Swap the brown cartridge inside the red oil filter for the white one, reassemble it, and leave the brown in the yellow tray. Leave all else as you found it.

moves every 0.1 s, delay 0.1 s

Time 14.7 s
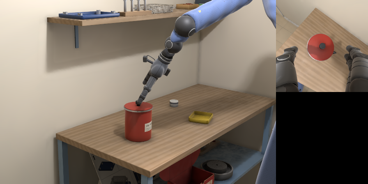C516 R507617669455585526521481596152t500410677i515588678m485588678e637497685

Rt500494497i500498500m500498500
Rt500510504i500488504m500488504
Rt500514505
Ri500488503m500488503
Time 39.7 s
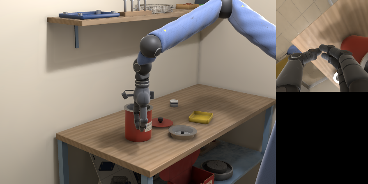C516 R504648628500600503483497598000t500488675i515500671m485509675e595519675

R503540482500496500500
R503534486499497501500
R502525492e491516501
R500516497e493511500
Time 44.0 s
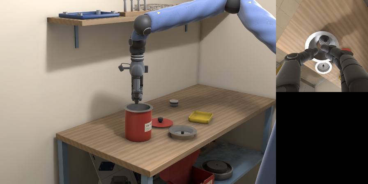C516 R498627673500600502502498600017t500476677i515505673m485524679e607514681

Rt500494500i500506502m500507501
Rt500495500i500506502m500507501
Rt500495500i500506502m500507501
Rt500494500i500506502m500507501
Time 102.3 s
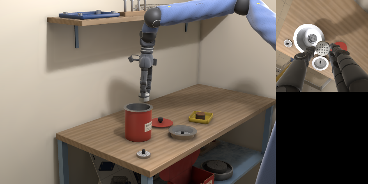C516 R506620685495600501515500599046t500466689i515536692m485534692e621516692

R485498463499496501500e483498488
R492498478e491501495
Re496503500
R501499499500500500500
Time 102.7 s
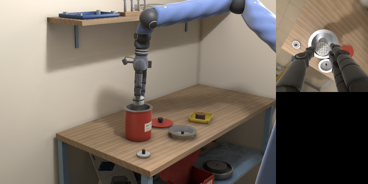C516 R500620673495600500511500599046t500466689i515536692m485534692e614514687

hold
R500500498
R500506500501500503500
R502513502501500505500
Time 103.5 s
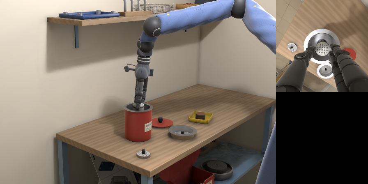C516 R501631674490600501511500599046t500466689i515536692m485534692e616520692

R501512498
hold
hold
hold
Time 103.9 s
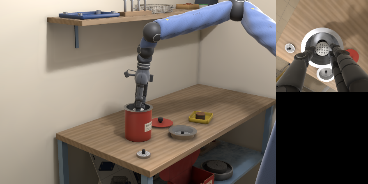C516 R501636674490599501511500599046t500466689i515536692m485534692e615523694

hold
hold
R499499499
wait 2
R500499498
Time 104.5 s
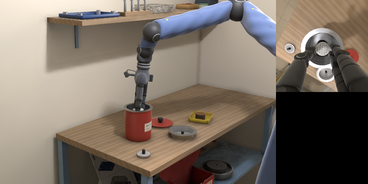C516 R501636674490599501511500599046t500466689i515536692m485534692e615523694

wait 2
R501504498501500501500
R502509497501500502500
R501511497501500502500
R501510499
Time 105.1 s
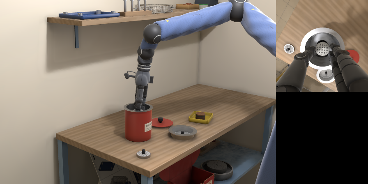C516 R501638674489599502511499599046t500466689i515536692m485534692e615524695

R500510499
R500509499
R500509498
R500509498
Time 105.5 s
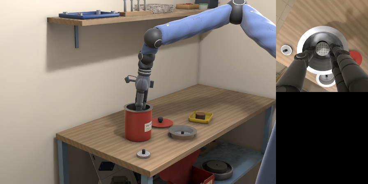C516 R501643674488599503511499599046t500466689i515536692m485534692e615527696

hold
hold
R501499498t500501500
hold
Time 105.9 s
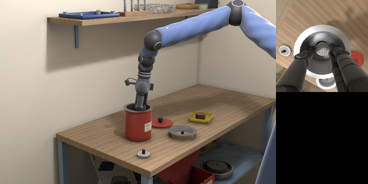C516 R501646674488599502511499599046t500466689i515536692m485534692e614529697

R500499499
hold
Rt500499500m500501500
Rt500497500
Rt500497500
Rt500497500m500499500
Rt500497500
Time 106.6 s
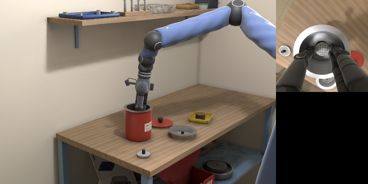C516 R501646674488599502511499599050t500463690i515536692m485534692e614529697

Rt500497500
Rt500497500
Rt500497500
Rt500497500
Rt500497500
Rt500497500
Rt500497500
Rt500497500
R500494499t500497500
R500487500t500497500
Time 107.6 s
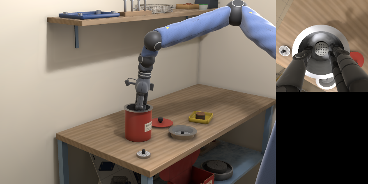C516 R501646674488599502511499599054t500458690i515536692m485533692e614529697

R501474501t500497500
R501461501t500497500
R501456501t500497500
R500461500t500497500e505481491
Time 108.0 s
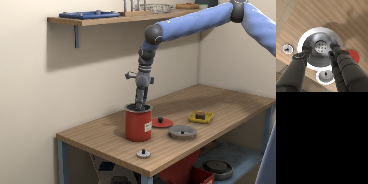C516 R501636675487599502511499599057t500455690i515536692m485533692e617524695

R499473499t500497500
Rt500497500
R500497499t500497500
Rt500497500
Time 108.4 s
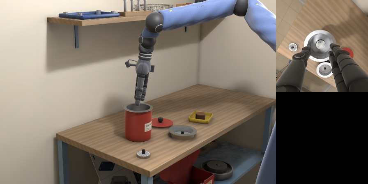C516 R501625675488599503511499599061t500451690i515536692m485533692e619517692

Rt500497500
Rt500497500
Rt500497500
Rt500497500
Rt500498500
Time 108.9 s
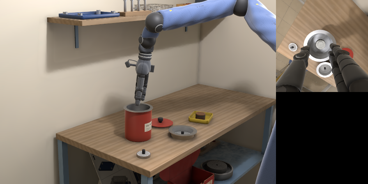C516 R501625675488599503511499599066t500446689i515536692m485533692e619517692

Rt500498500
R501498498
Rt500498500
Rt500498500i500501500m500501500
Rt500494499i500509500m500509500
Rt500482496i500527497m500528497
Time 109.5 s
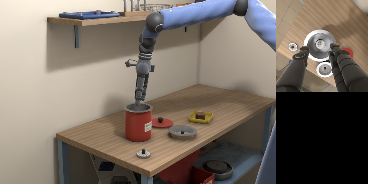C516 R501624675488599503511499599069t500443689i515536692m485533692e619517692

Rt500472491i500541492m500545491
Rt500472489i500539489m500547487
Rt500481491m500534489
Rt500490495i500518492m500520492
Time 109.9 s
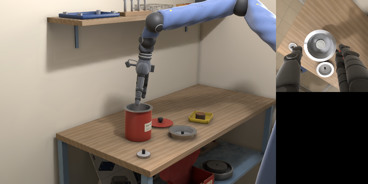C516 R501624675488599503511499599130t500417681i515572686m485568688e619517692

Rm500515493
Rm500515492
R500499496500499500500t500504500i500498499m500505494
R502499483500498499500t500513500i500488500m500494496
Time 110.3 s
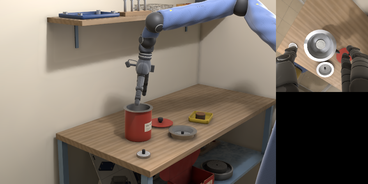C516 R501624675488599503511499599152t500408676i515589678m485585682e619517692

R505499468500496499500t500512500i500488500
R507498457501495498500t500511500i500489500m500495498
R508499452501494498500t500508500i500489500m500492499
R507499449500494498500t500507500i500489500m500490499
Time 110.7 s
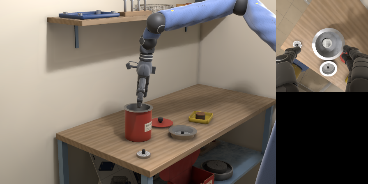C516 R503624664489599502506498600133t500421677i515576678m485578679e617516690

R507499449500494497500t500506499i500489499m500490499
R508499450500494497500t500506500i500489500m500490500e484494484
R508500450500494497500t500506500i500488500m500488500e484494484
R508505451500493497500t500507500i500488500m500488500e482498485
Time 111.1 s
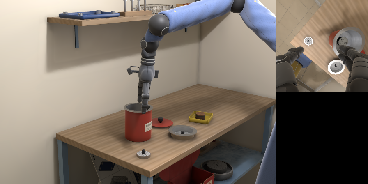C516 R506625643492600503497497600112t500430677i515562678m485566678e611513684

R507513454500493497500t500508500i500488500m500489500e479504486
R505527466500492497500t500509500i500488500m500488500e477513491
R503539479500492497500t500509500i500488500m500488500e477521497
R501547490500493497500t500509500i500488500m500488500e478526502
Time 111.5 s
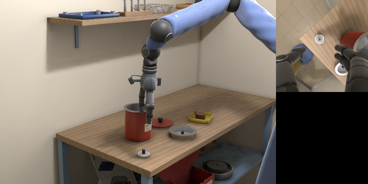C516 R509631624496600503486497599088t500439677i515548678m485552678e602513677

R500547497500495498500t500509500i500488500m500488500e480527503
R498537498500497499500t500511500i500488500m500488500e484523503
R497526498500498500500t500512500i500488500m500488500e488518502
R497513498t500512500i500488500m500488500e494511502
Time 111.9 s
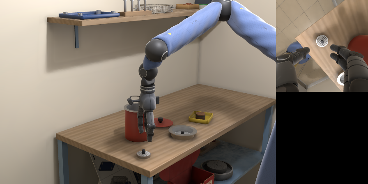C516 R509650622500600503478497597062t500451677i515533678m485537678e594523677

R499504498t500512500i500489500m500488500e498505502
Rt500512500i500495500m500489500
Rt500513500i500496500m500494500
Rt500513500m500496500
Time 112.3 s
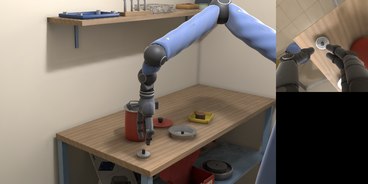C516 R508654622499600503477497597033t500466677i515521678m485523678e592525678

Rt500502499i500497499m500497499
R500499499t500503499i500495499m500495499
Ri500499500m500499500
R500499499t500506499i500498499m500498499
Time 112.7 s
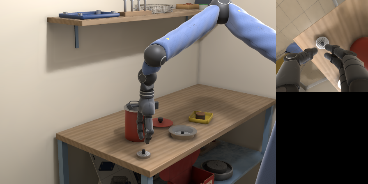C516 R508654622499600502477497597019t500475676i515517677m485517678e592525678

Rt500508498i500497499m500497499
Rt500508498i500496498m500496498
Rt500498501i500502501m500502501
Rt500497502i500494497
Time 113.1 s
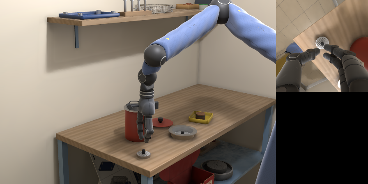C516 R508654622499600502477497597008t500484674i515514676m485514676e592525678

hold
hold
Ri500494497m500501500
Ri500495498
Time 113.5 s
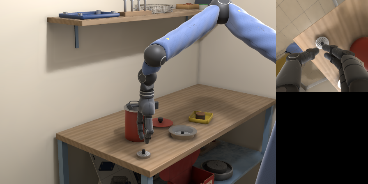C516 R508654622499600502477497597011t500480676i515508673m485518678e592525678

Ri500495498
Ri500496499
Ri500496499
Ri500496499
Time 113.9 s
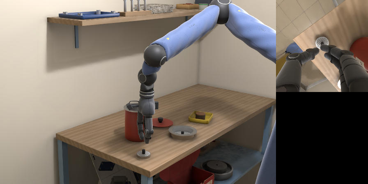C516 R508654622499600502477497597008t500480677i515503672m485518678e592525678

hold
hold
R493509498
R488519497
R489525497500501499500
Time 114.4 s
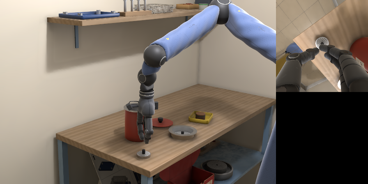C516 R506657622499600502477498597007t500480677i515500671m485518678e589528677

R495523498
R499519499
R501513499
R501507499
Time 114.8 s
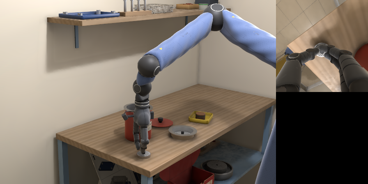C516 R504666622500600502478498598007t500480677i515500671m485518678e586534677

hold
hold
hold
Rt500507499m500494498
hold
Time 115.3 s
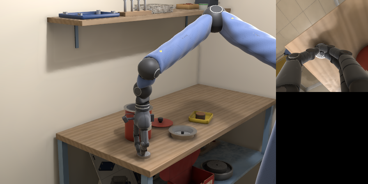C516 R504668622500600502478498597007t500480677i515500671m485518678e585534677

Rt500507498m500494498
Rt500507498m500494498
Rt500507498
hold
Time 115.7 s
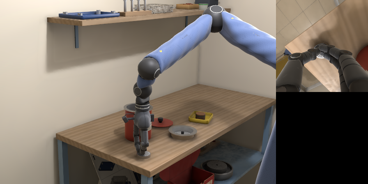C516 R504668622500600502478498597000t500486676i515500671m485515677e586534677

hold
hold
hold
R500489499
R500478501
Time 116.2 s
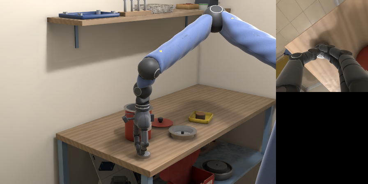C516 R504667622500600502478498597000t500487676i515500671m485515677e586534677

R499466508500502500500
R498459516500504500500
R497454521500505500500
R497454522500505500500e518476500
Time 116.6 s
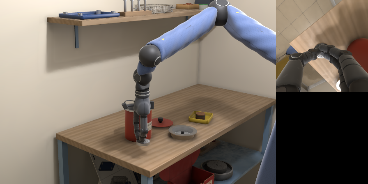C516 R504652627499600502482498598000t500487676i515500671m485515677e591527678

R497453522500505500500
R497454523501505499500
R496458528501505499500
R495465533500505500500
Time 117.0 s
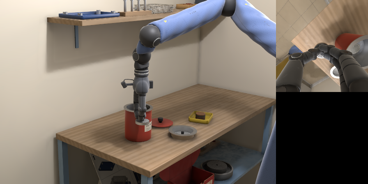C516 R502631639500600502490498599000t500487676i515500671m485515677e601515678

R495478541500506500500
R494491547500506500500
R493498549501505500500
R494499548501505500500
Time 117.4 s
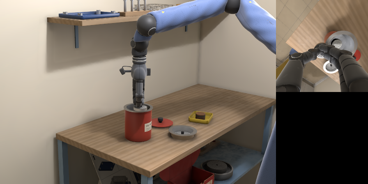C516 R500626657500600501497498600000t500487676i515500671m485515677e605514680

R495499540501504500500
R496499531501503500500
R498498516501502500500
hold
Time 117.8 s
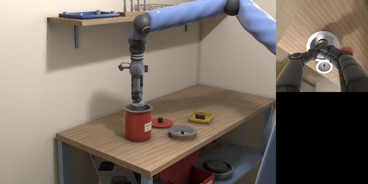C516 R498626673500600502503498600000t500487676i515500671m485515677e606516683

hold
R500499498
R500501498501500500500
R500510498
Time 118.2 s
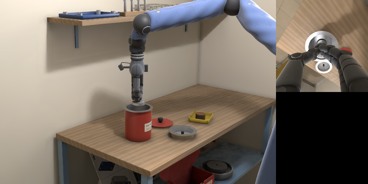C516 R498626674500600502503498600000t500487676i515500671m485515677e607516683

R499519498501500500500
R500525498
R500526498e494514505
R501524498
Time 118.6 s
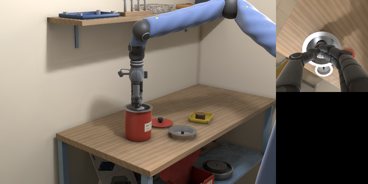C516 R498635673501600503503497600000t500487676i515500671m485515677e605520685

R500520498
R501516499
R501512499
R500505499
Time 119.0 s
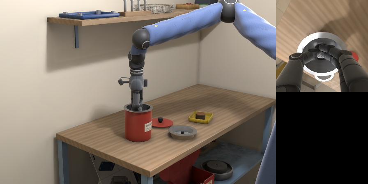C516 R498644673500600503503497600000t500487676i515500671m485515677e603524686

R500500498
hold
hold
Rt500504499m500495499
Rt500501500m500498500
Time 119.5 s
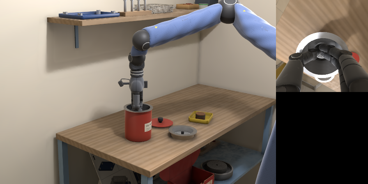C516 R498644673500600503503497600000t500487676i515500671m485515677e603525687

Rt500499500i500501500m500501500
Rt500498499i500502500m500502499
R500499499t500497499i500504500m500503499
Rt500497500m500502500
hold
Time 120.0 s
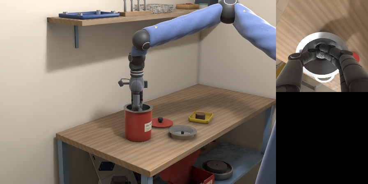C516 R498644673500600503503497600003t500485675i515503671m485518677e603525687

R500497498
R500488498m500501500
R500478498t500498500
R501471498t500498500i500506503m500499500
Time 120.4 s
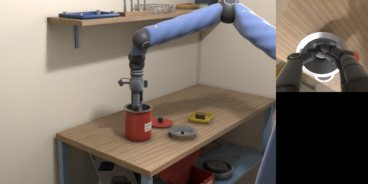C516 R498643673500600503503497600006t500483676i515504671m485518677e603524687

R503470498t500498501i500510505m500499501
R514470499502501502500i500511506m500500501
R527472499504502505500i500508504
R543480499506503507500t500499500i500505502
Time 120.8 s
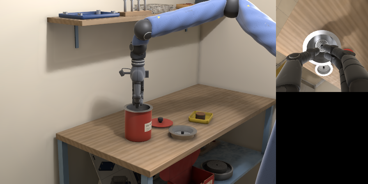C516 R502629673498600505504495600013t500481677i515514676m485518678e613515687

R553490499507504509500
R555503499507505510500e556497526
R554515499507505509500e550503524
R550524498507505508500e542509523
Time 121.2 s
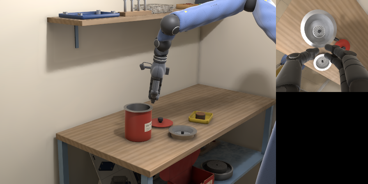C516 R521626674486598515511487599015t500480677i515517678m485518678e632512695

R549528498507504509500e537513521
R548530499507504509500e533514519
R548531499507505509500e528516518
R546533498507505509500e520518516
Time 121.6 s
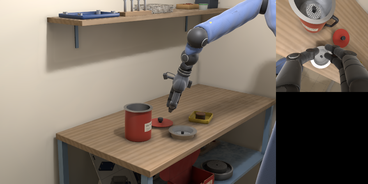C516 R542638674474593527520478596016t500480677i515518678m485518678e649516703

R540535498507504509500e510520514
R521533501505503506500
R503528504503502503500
R497517502
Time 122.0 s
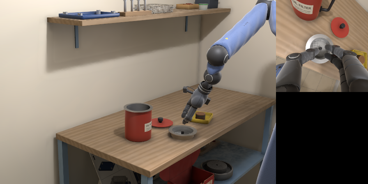C516 R557652674464586537529473592016t500480677i515518678m485518678e653523709

R499505500
hold
hold
hold
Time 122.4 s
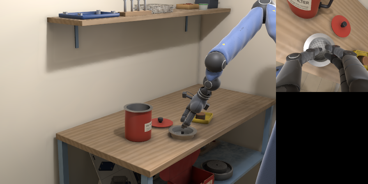C516 R557657675464585538530472591016t500480677i515518678m485518678e650527710

hold
R498509499500499500500t500497500i500504500m500503500
R497518500
R495520503499499499500e497517507
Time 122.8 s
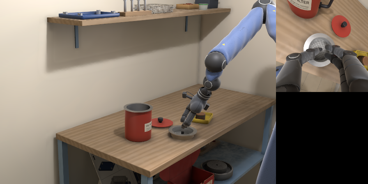C516 R556659675464585538529472592017t500479677i515518678m485519678e650528710

R494516504
R495512504
R496510503
R497505502
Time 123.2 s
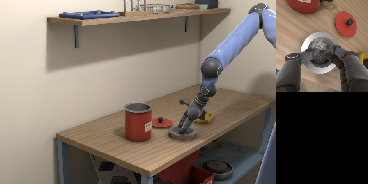C516 R554667677465586536528473592022t500477677i515521678m485521678e647534712

hold
hold
hold
Rt500504500i500496500m500495500
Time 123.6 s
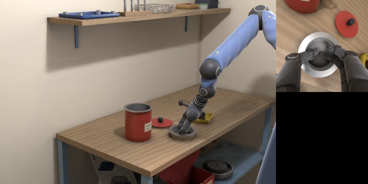C516 R553668678464586536528473592021t500478676i515522678m485521678e647535713

hold
Rt500504500
R501499498t500504500i500496500m500495500
Rt500504500i500496500m500495500
